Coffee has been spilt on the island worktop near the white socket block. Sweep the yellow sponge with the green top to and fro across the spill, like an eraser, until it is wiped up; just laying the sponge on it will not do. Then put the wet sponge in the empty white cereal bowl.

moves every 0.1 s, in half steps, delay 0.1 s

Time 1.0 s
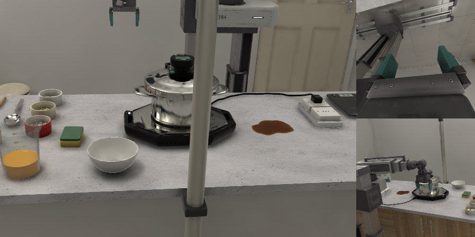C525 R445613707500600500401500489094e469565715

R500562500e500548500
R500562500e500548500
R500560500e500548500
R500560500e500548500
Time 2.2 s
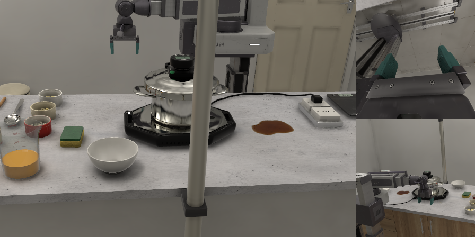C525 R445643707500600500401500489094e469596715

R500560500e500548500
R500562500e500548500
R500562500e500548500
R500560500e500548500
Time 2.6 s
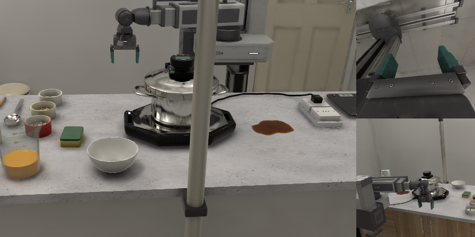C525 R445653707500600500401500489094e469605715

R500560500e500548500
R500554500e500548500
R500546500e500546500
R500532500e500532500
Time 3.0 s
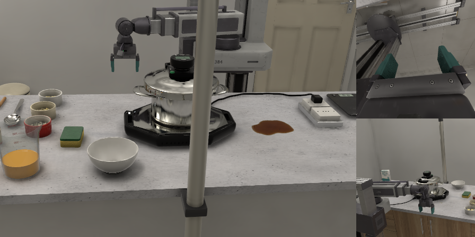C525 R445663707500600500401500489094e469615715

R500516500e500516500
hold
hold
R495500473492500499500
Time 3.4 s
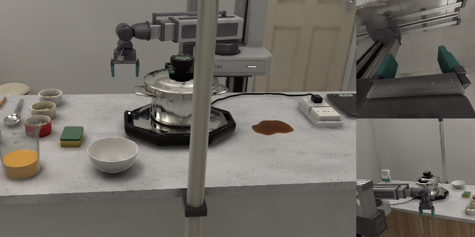C525 R445666707500600500401500489094e469617715

R491500443484500498500
R484498414475500497500
R481494393469502497500
R477490381465502496500
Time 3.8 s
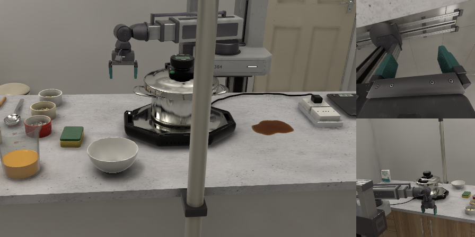C525 R443666694501599488401500489094e465618708

R477488377467502497500
R476486379469500497500
R475484380472500496500
R475484382474502497500
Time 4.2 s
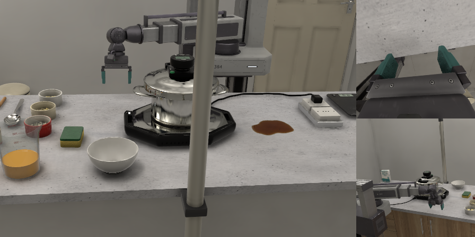C525 R438664670503595468401500490094e458618696

R475484382477502498500
R475486382479502499500
R473486382482502498500
R472488384485502499500
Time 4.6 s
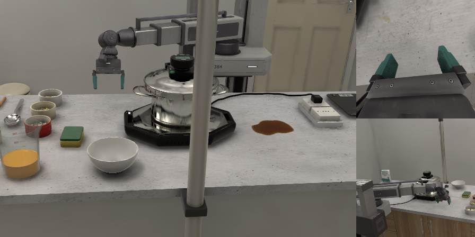C525 R433661647504589454400500491094e451618680

R474490384487502500500
R474492384
R473494386494502500500
R472496384
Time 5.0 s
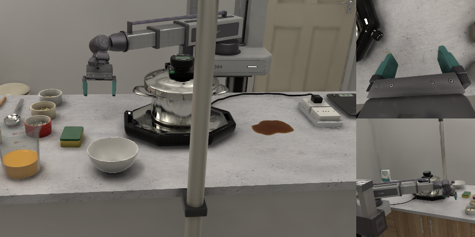C525 R428659624504586448400500492094e445618661

R471498385
R469500385500502500500
R471500385
R471498385497502501500
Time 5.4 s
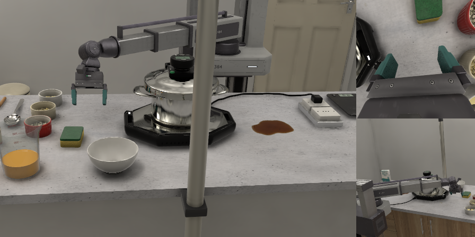C525 R422659601504585448400500493094e438618640

R472498390497502501500
R475498398
R480498410498502499500
R483498428
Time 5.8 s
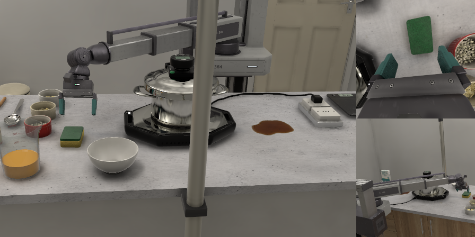C525 R416659577503585447400500494094e432618621

R487498448
R493498472
hold
hold
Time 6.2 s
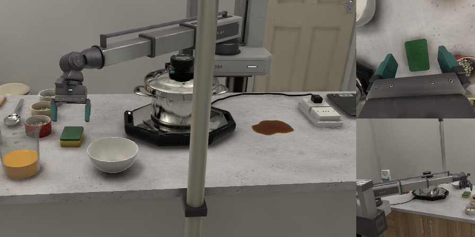C525 R415659570503584446400500495094e430618615

hold
R500504500
R500516500e500518500
R500534500e500532500
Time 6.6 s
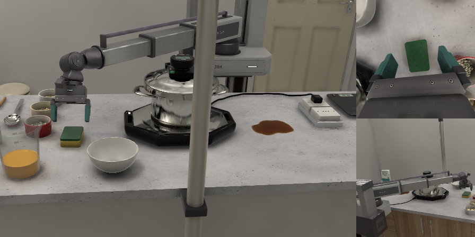C525 R415659570503584446400500495094e430619615

R500550500e501544498
R500556500e499548497
R500554500e501548498
R500546500e499548502
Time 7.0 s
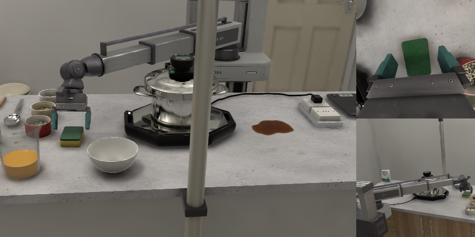C525 R415668570503585447400500495094e430628614

R498530499e501532504
hold
R500498500
hold
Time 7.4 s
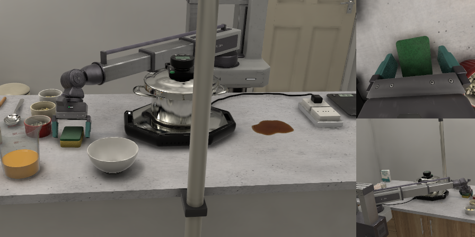C525 R414673570503584446400500495094e430632615

hold
hold
R500500500500500500460
R500500500500500500460
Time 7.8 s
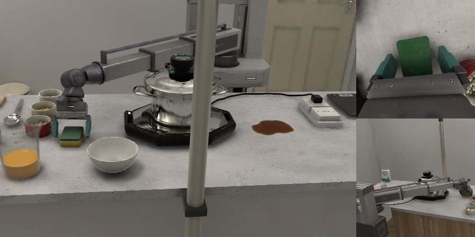C525 R414673570503584446400500495094e430632615

R500500500500500500460
R500500500500500500460
R500500500500500500466
hold
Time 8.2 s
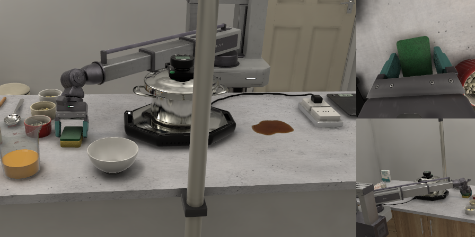C525 R414673570503584446400500495067e430632615

hold
hold
hold
hold
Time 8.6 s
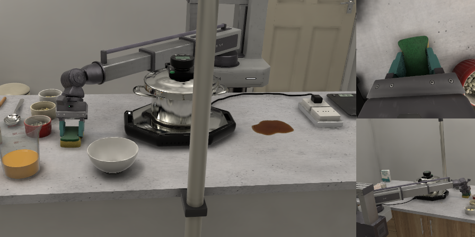C525 R415673570503584446400500495048e430632615

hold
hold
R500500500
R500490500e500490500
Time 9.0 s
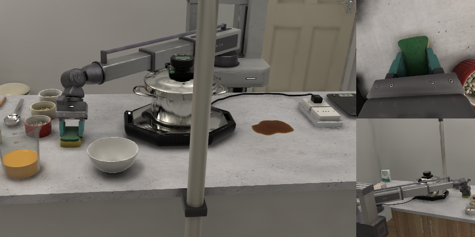C525 R415673570503584446400500495048e430632615

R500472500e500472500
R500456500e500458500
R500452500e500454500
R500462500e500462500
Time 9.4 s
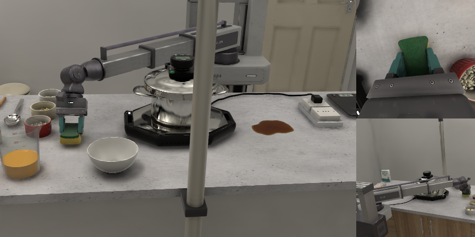C525 R415667571503584446400500495053e430625615

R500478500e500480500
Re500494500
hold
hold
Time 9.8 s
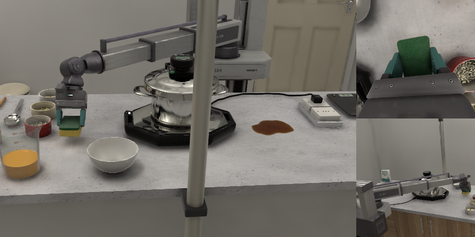C525 R415663571503584446400500495063e430622615

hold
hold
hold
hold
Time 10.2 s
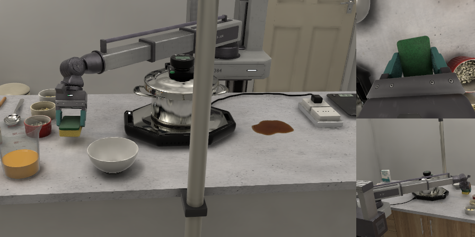C525 R415663571503584446400500495057e430622615

hold
hold
hold
hold
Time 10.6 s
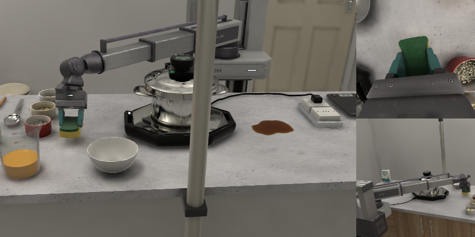C525 R415663571503584446400500495048e430622615

hold
B500502499
B500509495
B500519488
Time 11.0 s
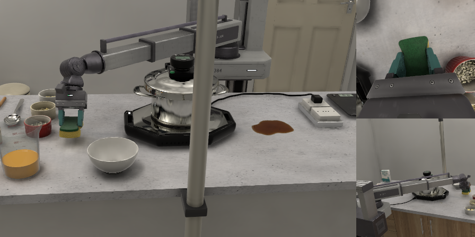C525 R414663571503584446400500495048e431622616

B500530482
B499540477
B498548472
B497554468
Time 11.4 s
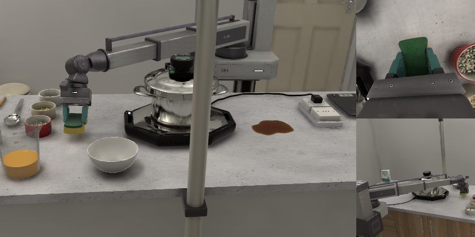C525 R418663581500584446400500501048e438622626

B495560465
R500500500 B493564463
B491566461
B489566460
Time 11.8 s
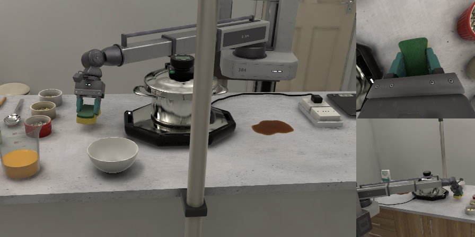C525 R426663602494584447401500512048e451622645

B487565461
B486561463
B486557465
B486551469
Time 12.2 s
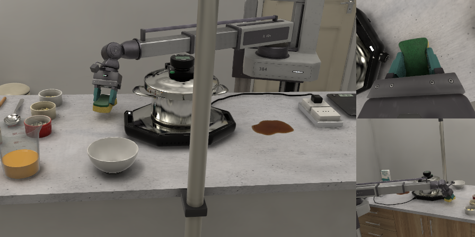C525 R437663626488584448403500523048e466622666

B486544473
B487535478
B490526483
B494517489
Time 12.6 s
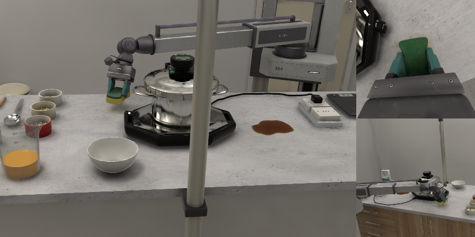C525 R445663644484584449405500531048e477622680

B497507495
hold
hold
hold
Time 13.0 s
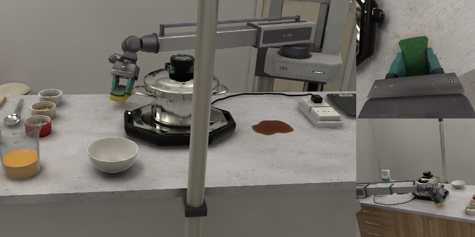C525 R446663647483584449405500532048e478622682

hold
hold
hold
hold
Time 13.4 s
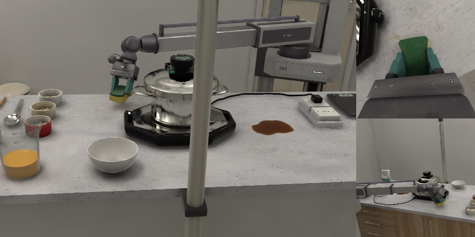C525 R447663647483584449405500532048e478622682

R523500513
R549500524
R579500535502500501500
R598502540503498499500
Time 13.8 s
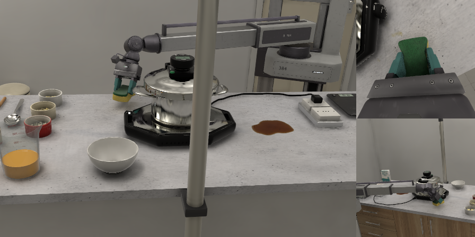C525 R455663651483584449405500532048e486622686

R612502538
R613502535503496499500
R614504531503496499500
R614504526504496499500
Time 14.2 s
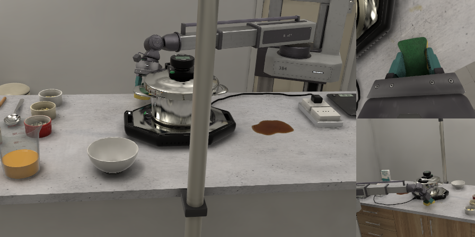C525 R475663657484585450405500530048e508622693

R616504521505496498500
R618502515503494497500
R617502511503494497500
R618504509504494499500
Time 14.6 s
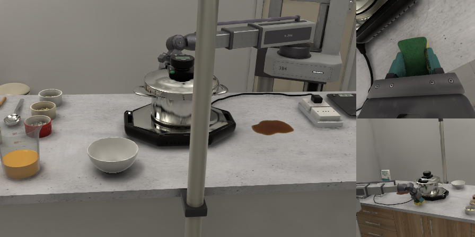C525 R501664661487587452404500527048e530622697

R618504502504494499500
R618504498504494499500
R618504492503494497500
R617502487503492497500
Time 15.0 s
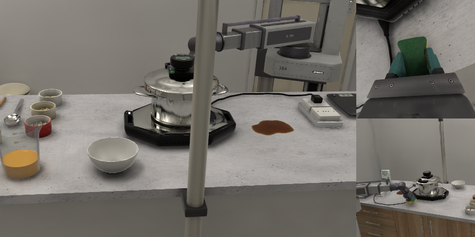C525 R525665661488588454403499523048e552622697

R616502478503490499500
R612502468503490499500
R607500451501490498500
R599500438498490499500
